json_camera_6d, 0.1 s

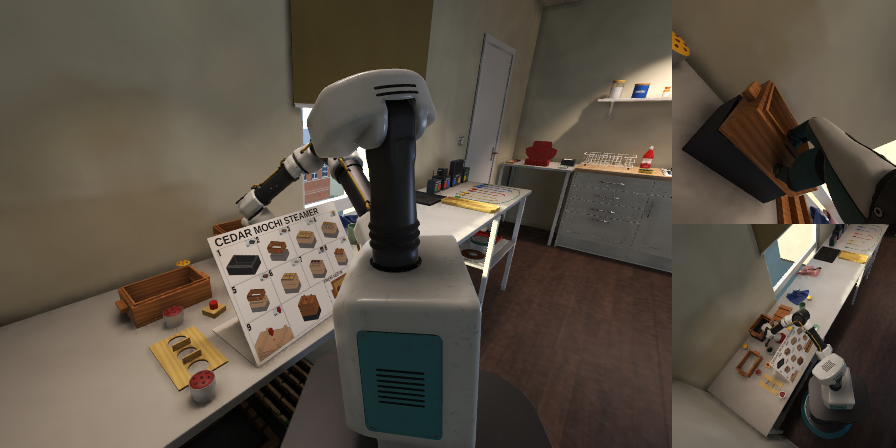R -291 48 1093, -1 56 83, -64 -64 42, 7, tips 15 36 124, 23 57 125, 8 59 125, -10 43 56, -22 41 51. Base. Camera 1399, 1 -94 -34
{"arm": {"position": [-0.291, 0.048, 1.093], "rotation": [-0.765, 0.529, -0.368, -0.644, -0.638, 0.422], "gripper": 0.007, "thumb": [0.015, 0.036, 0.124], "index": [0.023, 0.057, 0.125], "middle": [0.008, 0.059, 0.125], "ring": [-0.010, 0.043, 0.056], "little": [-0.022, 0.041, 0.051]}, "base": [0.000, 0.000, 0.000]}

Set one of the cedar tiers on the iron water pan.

{"arm": {"position": [-0.293, 0.049, 1.095], "rotation": [-0.766, 0.528, -0.367, -0.643, -0.640, 0.420], "gripper": 0.000, "thumb": [0.017, 0.057, 0.116], "index": [0.022, 0.049, 0.121], "middle": [0.005, 0.043, 0.117], "ring": [-0.010, 0.044, 0.055], "little": [-0.021, 0.041, 0.051]}, "base": [0.000, 0.000, 0.000]}
